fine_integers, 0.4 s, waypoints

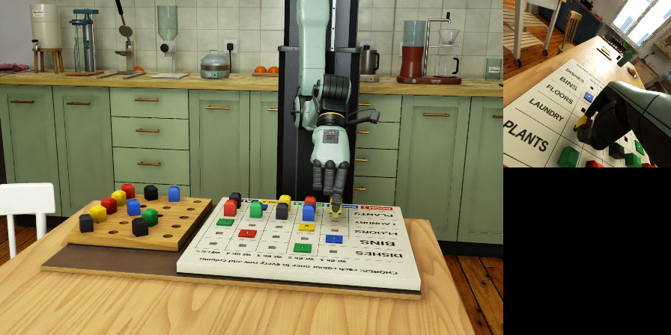R 555 134 80, 1 0 -100, 100 6 1, 10, tips 19 36 148, 21 74 150, 9 54 76, -13 51 67. Camera 1775 248 463, -94 -23 -25, -24 97 1
55490,13392,7999,21517,22857,94,975,1936,3551,14840,2087,7430,14998,856,5444,7560,-1342,5129,6718

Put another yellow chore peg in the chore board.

55492,13394,7762,21523,22856,152,0,2088,5016,14448,2273,5991,14538,853,5363,7621,-1338,5090,6739
